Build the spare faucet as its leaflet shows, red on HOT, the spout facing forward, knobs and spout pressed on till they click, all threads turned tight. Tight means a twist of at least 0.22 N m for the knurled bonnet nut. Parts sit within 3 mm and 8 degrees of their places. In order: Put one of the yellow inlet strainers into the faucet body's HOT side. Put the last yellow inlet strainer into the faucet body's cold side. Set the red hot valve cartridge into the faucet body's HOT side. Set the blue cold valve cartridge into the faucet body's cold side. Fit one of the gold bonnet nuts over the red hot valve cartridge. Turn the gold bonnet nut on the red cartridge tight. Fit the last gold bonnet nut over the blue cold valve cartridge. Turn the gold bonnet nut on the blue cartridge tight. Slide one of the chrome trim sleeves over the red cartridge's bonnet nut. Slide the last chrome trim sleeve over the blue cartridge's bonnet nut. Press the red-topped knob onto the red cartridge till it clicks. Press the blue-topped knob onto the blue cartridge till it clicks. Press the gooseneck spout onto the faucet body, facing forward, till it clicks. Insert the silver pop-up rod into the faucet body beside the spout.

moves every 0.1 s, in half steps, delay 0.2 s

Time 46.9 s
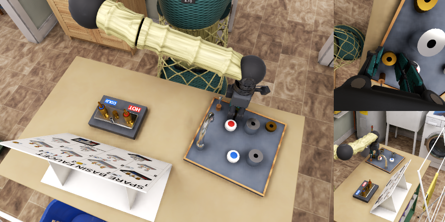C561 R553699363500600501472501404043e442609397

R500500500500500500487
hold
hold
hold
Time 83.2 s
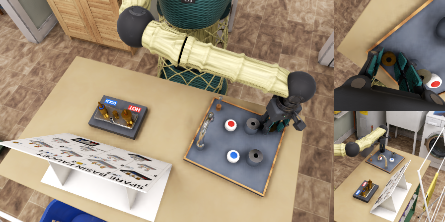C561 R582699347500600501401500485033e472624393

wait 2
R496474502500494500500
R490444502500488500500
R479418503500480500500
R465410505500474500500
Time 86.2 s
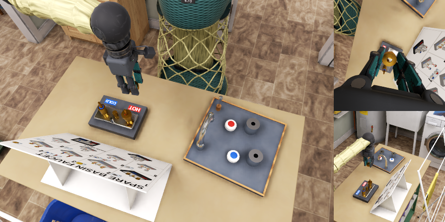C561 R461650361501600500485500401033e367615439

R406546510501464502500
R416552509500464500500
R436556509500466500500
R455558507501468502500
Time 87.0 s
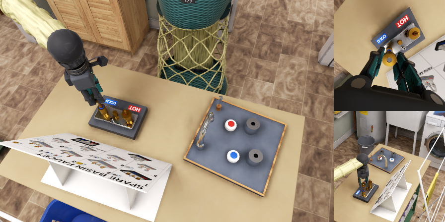C561 R430671365501600501532501405033e353629456

R502498499500440500500
R503498501500476500500
hold
hold
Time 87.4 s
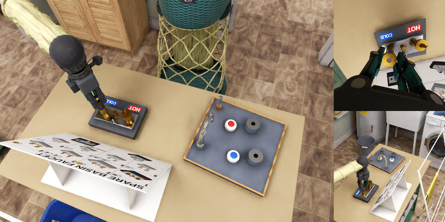C561 R430673365501600501567501426033e353630456

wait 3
R502498499
hold
hold
R503512501
R502524499
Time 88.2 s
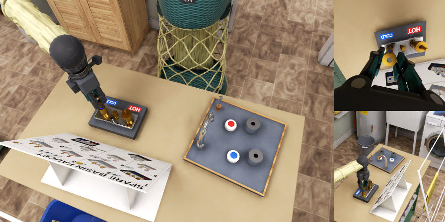C561 R430673365501600501568500426033e353630456

R502530499
R502528499
R501522502
R501514502
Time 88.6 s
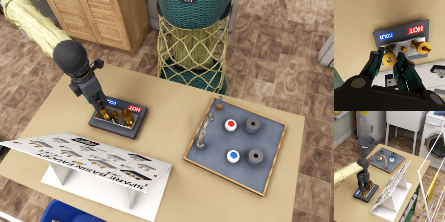C561 R431679364501600501568501426033e353632456

hold
R502502499
hold
hold
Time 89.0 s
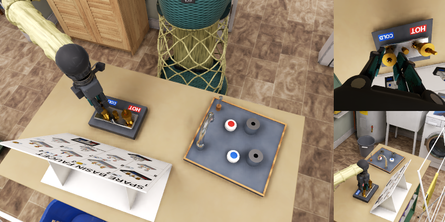C561 R430681365501600501568500426033e352633456

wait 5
R500500500
R500502500
R501504502
R503506501
R502504499
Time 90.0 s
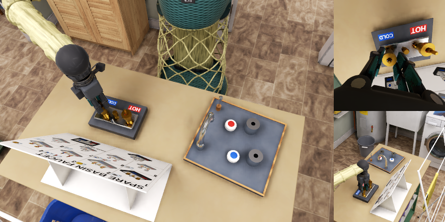C561 R430682365501600501568500426033e352633456

R500504500
R500504500
R500504500
R502506499
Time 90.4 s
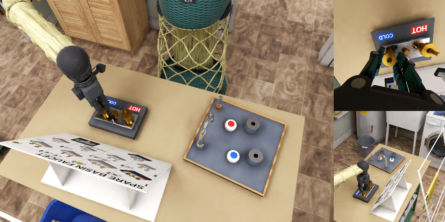C561 R430683365501600501568500426033e352633456

R503510501
hold
hold
R501502502500540500500e500506500
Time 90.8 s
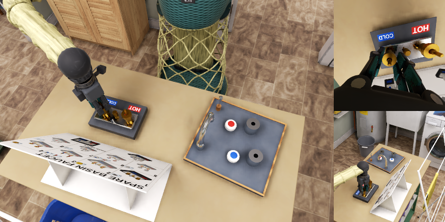C561 R430685364501600501568500426033e352634456

R501502502500582500500
R503502501500598500500
R502502499500600500500e500498500
R502502499500598500500
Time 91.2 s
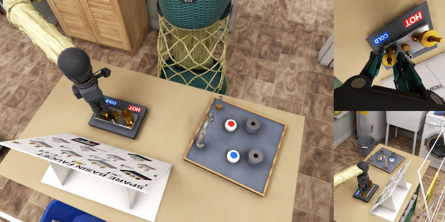C561 R430685365501600501525501403033e352633456

R502502499501598502500e500498500
R502502499501598502500
R502502499500600500500e500498500
R500502500500600500500
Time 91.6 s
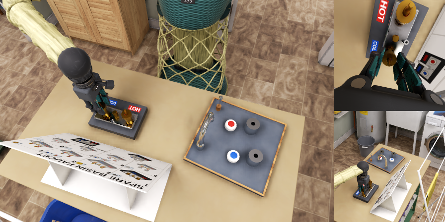C561 R430685365500600501452501412033e352633456

R500502500500598500500e500500500
R500502500500598500500
R500502500500598500500
R502502499501598502500e500498500
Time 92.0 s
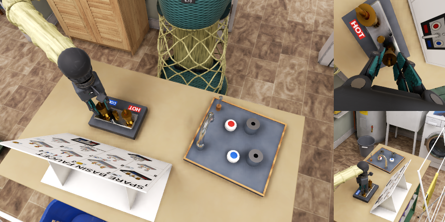C561 R430685365501600501405501469033e352632456

R502502499501598502500
R500502500500598500500e500500500
R500502500498600501500
R500502500499600503500
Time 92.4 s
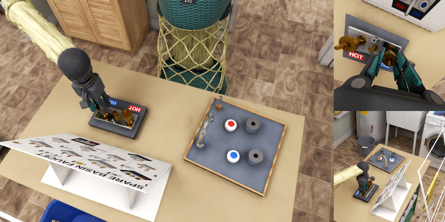C561 R430685365501600501410500543033e352631456

R500502500500598500500e500502500
R502502499500598500500
R500502500501598502500
R500502500500592500500
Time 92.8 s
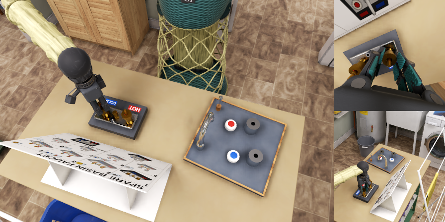C561 R430685365501600501464500593033e352631457

R500502500500556500500
R500500500501520502500
hold
hold
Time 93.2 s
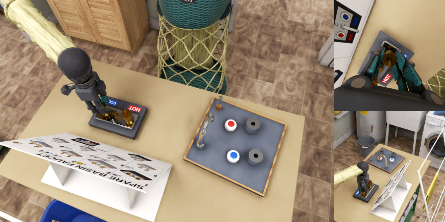C561 R430685365500600501507499600033e352629457

R502502499500500500511
Re498510501
hold
hold
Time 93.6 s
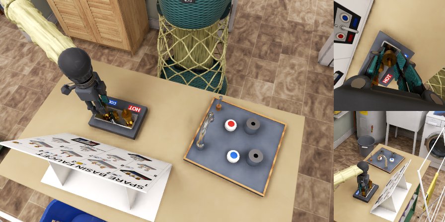C561 R430685364501600501507499600044e352630457

R501498502500492500500
R501498502500456500500
R500500500500420500500
R502500499500404500500e501508497
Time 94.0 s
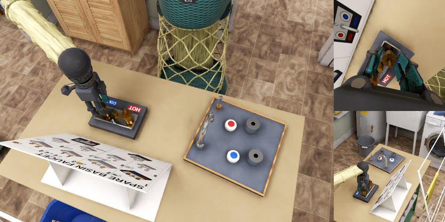C561 R430685365501600501493499600044e352630457

R503498501500400500500
R503500501500400500500
R500498500500400500500e500502500
R500498500500400500500
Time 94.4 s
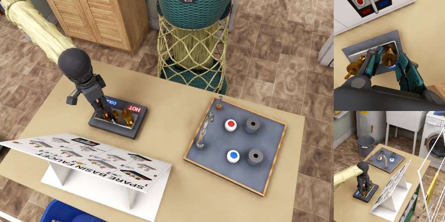C561 R430685365501600501427500568044e352631457

R500498500500400500500e501510497
R502498499500400500500
R503500501500400500500
R503500501500400500500e500504500
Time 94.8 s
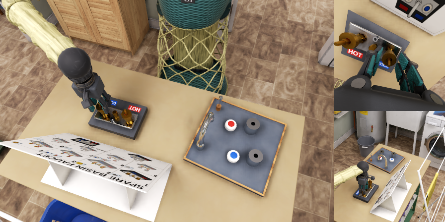C561 R430685364500600501400500498044e352632456

R500500500500400500500
R500500500500400500500
R500498500500400500500e500504500
R503500501500400500500
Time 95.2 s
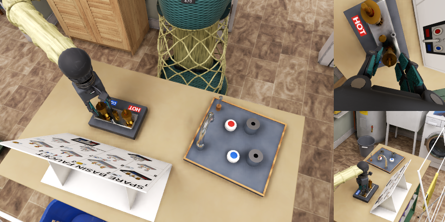C561 R430685364500600501429501429044e352632456

R502500499500400500500e501508497
R502498499500400500500
R501500502502400499500
R501500502500400500500e500506500
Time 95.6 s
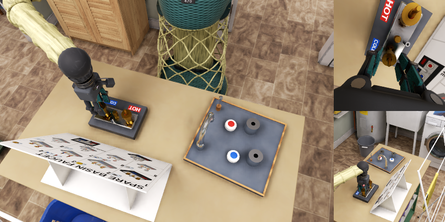C561 R430685364500600501499501400044e352633456

R502498499500400500500
R500500500500400500500
R502498499500400500500e501506497
R503498501500400500500
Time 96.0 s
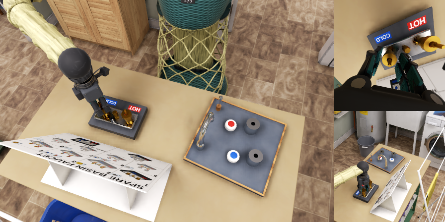C561 R430685364501600501569500427044e352634456

R501500502500400500500
R500500500500400500500e500506500
R500498500500400500500
R502500499500402500500
